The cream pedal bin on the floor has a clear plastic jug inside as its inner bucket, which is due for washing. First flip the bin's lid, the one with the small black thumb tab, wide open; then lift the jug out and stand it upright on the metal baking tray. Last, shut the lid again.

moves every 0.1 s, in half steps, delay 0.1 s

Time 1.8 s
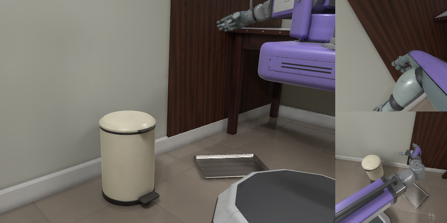C517 R561504613410543502500494600093t515490622i521603619m504605623r487605619l472601598e608486559

hold
R500502500
R500512500e501514499
R500524500e500526500
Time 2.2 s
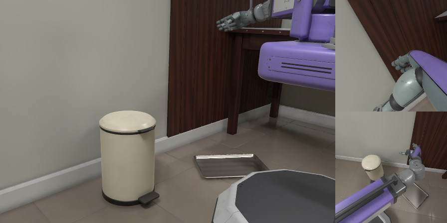C517 R561504613410543502500494600093t515490622i521603619m504605623r487605619l472601598e608486559

R501538499e500540500
R501546499e500548500
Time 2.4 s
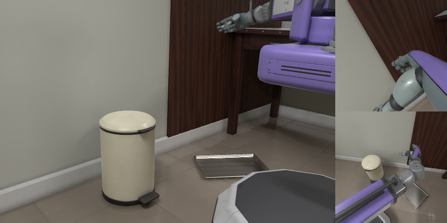C517 R561507613410543502500494600093t515490622i521603619m504605623r487605619l472601598e608489559

R500558500e500558500
R500560500e500558500
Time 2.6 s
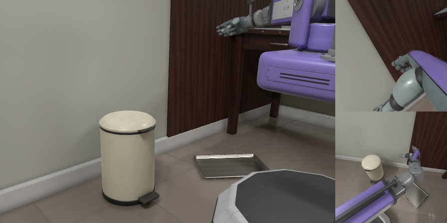C517 R561511612410543502500494600093t515490622i521603619m504605623r487605619l472601598e608493559

R500546500e500546500
R501540499e500540500
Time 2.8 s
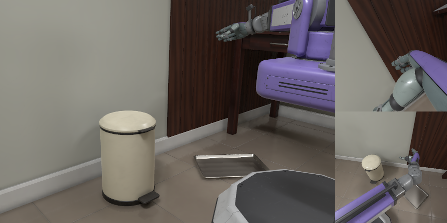C517 R561518613410543502500494600093t515490622i521603619m504605623r487605619l472601598e608499559

R500538500e500540500
R500544500e500544500
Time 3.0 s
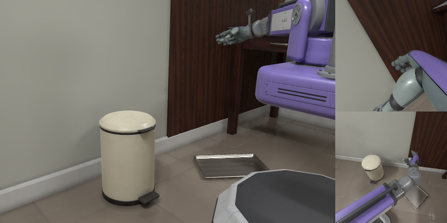C517 R561522613410543502500494600093t515490622i521603619m504605623r487605619l472601598e608503559

R499540499e500540500
R500536497e500536500
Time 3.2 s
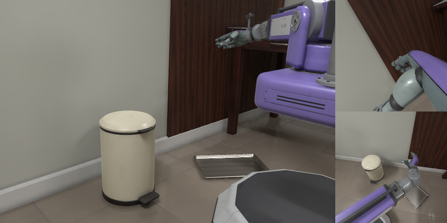C517 R561526613410543502500494600093t515490622i521603619m504605623r487605619l472601598e608508559

R501532499e500536500
R500540500e500542500
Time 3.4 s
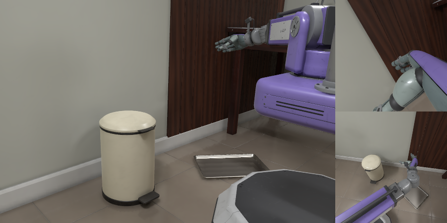C517 R561530612410543502500494600093t515490622i521603619m504605623r487605619l472601598e608511559

R500542500e500544500
R500544500e500546500
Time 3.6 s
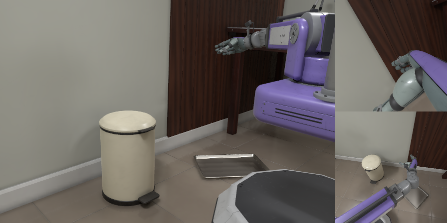C517 R561534613410543502500494600093t515490622i521603619m504605623r487605619l472601598e608515559

R500544500e500546500
R500536500e500540500
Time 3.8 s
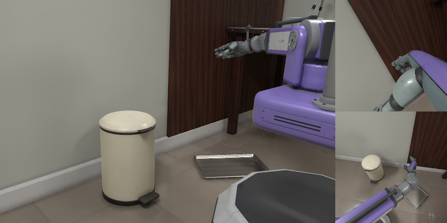C517 R561538613410543502500494600093t515490622i521603619m504605623r487605619l472601598e608520559

R500524500e500528500
hold
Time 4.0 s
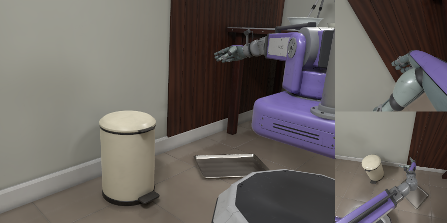C517 R561543613410543502500494600093t515490622i521603619m504605623r487605619l472601598e608524559

hold
hold
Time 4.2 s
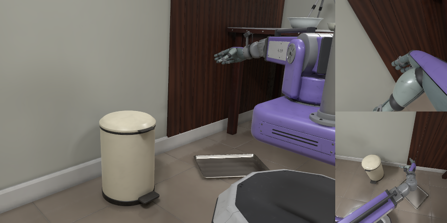C517 R561544613410543502500494600093t515490622i521603619m504605623r487605619l472601598e608526559

hold
hold
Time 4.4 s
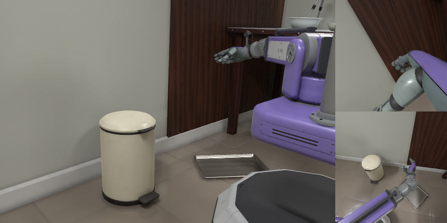C517 R561544613410543502500494600093t515490622i521603619m504605623r487605619l472601598e608526559

R484510493504496499500t500503500i500497501m500497500r500497500l500498501
R467522487510490496500t500507500i500494502m500493500r500493500l500495503
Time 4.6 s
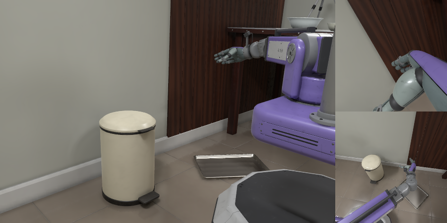C517 R561544613410543502500494600093t515490622i521603619m504605623r487605619l472601598e608526559

R443538477517484491500t500510500i500491503m500490500r500490500l500493504
R431548470523480491500t500511500i500490503m500489500r500489500l500494503
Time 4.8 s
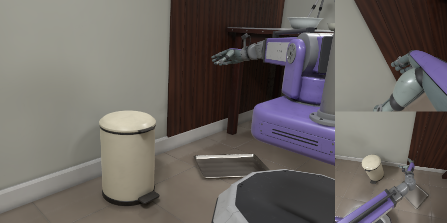C517 R557547611411545500495490599090t515495622i521600620m504601623r488601620l472598600e606528559

R424556461527478490500t500511500i500489502m500489500r500489500l501493503
R426560455527476490500t500511500i500489501m500489500r500489500l501492503
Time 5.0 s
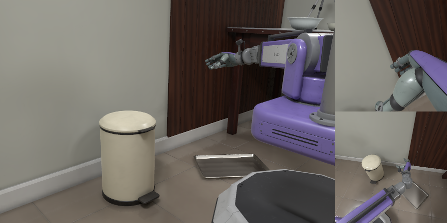C517 R549552608412548498488482598077t515501622i521593622m504594623r488594620l472594602e601532558

R429560449527476490500t500510500i500489501m500488500r500489500l501491503
R432560446530476490500t500508500m500495500r500496500l500491503
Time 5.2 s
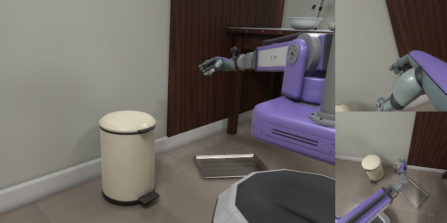C517 R542559603414551495479473594063t515508622i521586623m504587623r488587620l472589604e596537556

R436560442531476491500t500506500m500495500r500496500l500498501
R438562438530476493500t500499500i500498500m500499500r500497500l500498501
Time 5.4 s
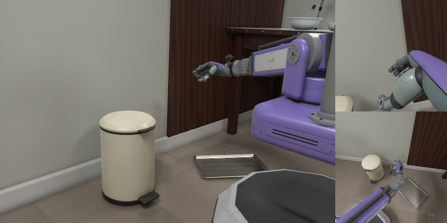C517 R535565597417555495471464589054t515513622i521581623m504583623r488583620l472584606e592543554

R441560435530478493500t501511498i500490499m500494499l500498500
R443560432530478493500t500497500i500501500m500499500r500499500
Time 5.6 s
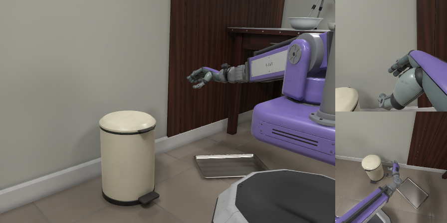C517 R529571591418557494463456582052t515513622i521580623m504581623r488581620l472584606e588549551

R445560428531478494500t499500500i500501500
R446560424533478496500t499497500l500498501
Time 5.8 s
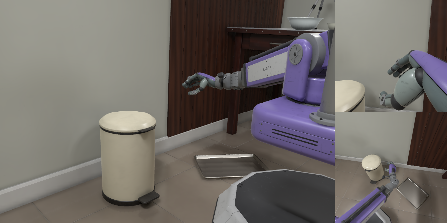C517 R523577584420560494456449574046t515517622i521577623m504579623r488581620l472582606e584554547

R446558421533478496500i500501500
R448556419533480496500
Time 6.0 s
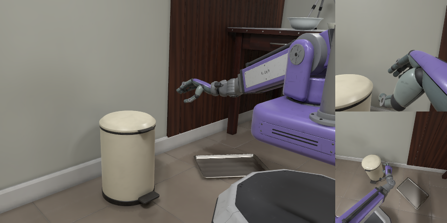C517 R517584576421562496450441564050t515515622i521579623m504580623r488581620l472581606e580559543

R448554417531480497500l500501500
R445554414533480499500
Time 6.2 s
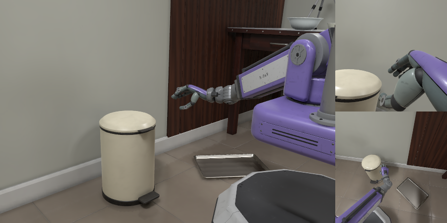C517 R512589568423563498445435553049t515515622i521580623m504580623r488581620l472580607e577564539

R445552417530482499500
R443552415530482499500l500501500
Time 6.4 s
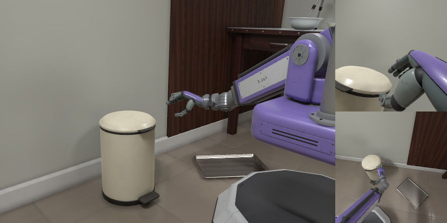C517 R506595560423564500442430542049t515515622i521580623m504580623r488581620l472581607e573570533

R440550412531482500500
R440546415530484501500
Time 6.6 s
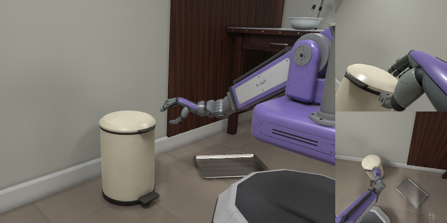C517 R501600551423564502440427531049t515515622i521580623m504580623r488581620l472582606e568574528

R440542421527486501500
R443538427524486501500
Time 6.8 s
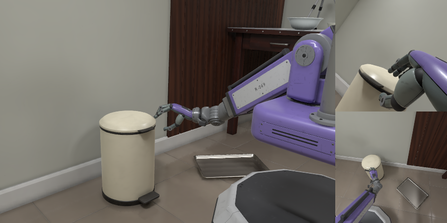C517 R494605543423563505439423520049t515515622i521580623m504580623r488581620l472582606e564579523

R456528442520488503500
R469520460513492501500
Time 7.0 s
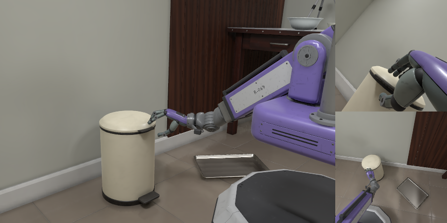C517 R489609536422562507439422511049t515515622i521580623m504580623r488581620l472582606e559583519

R483508480507496501500
hold
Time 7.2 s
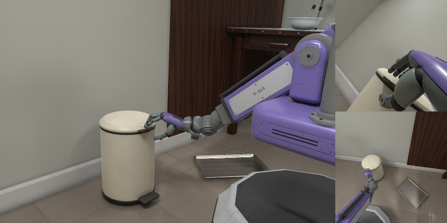C517 R486610532422562508439421506049t515515622i521580623m504580623r488581620l472582606e556585516

hold
hold
hold
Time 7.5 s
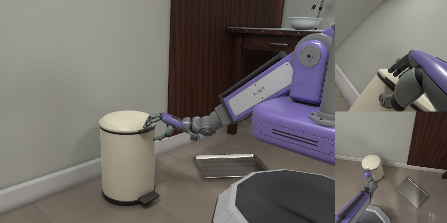C517 R486610532421561508439421506049t515515622i521580623m504580623r488581620l472582606e555586516

hold
R501498501
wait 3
R489496514
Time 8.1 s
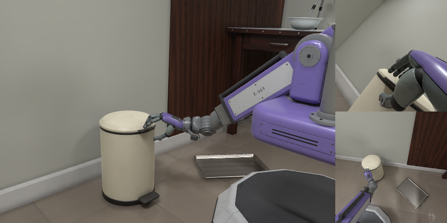C517 R486610532421561508439421506049t515515622i521580623m504580623r488581620l472582606e555586516

R477492525
R468488535
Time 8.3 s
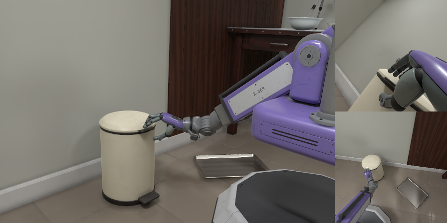C517 R485610533421561508439421506049t515515622i521580623m504580623r488581620l472582606e555586517

R468484535
R476466527500502497500
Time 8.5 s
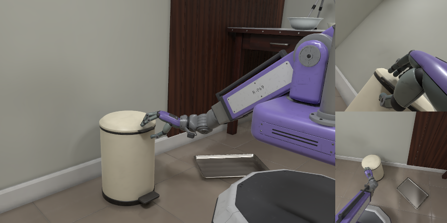C517 R482609536421561507439421506049t515515622i521580623m504580623r488581620l472582606e552585520

R484444516499502493500
R489418511499500490500
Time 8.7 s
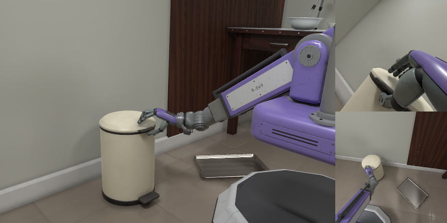C517 R479607539422562507438422506049t515515622i521580623m504580623r488581620l472582606e549583523

R484400516500500486500
R477390523499502484500t500500501
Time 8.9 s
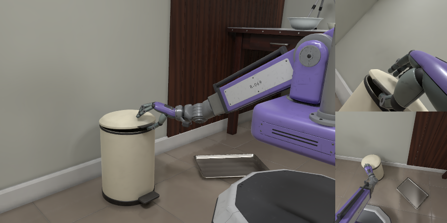C517 R478599540424565507435424506050t515515622i521580623m504580623r488581620l472582606e548575523

R470388530499504484500
R465392535499508484500
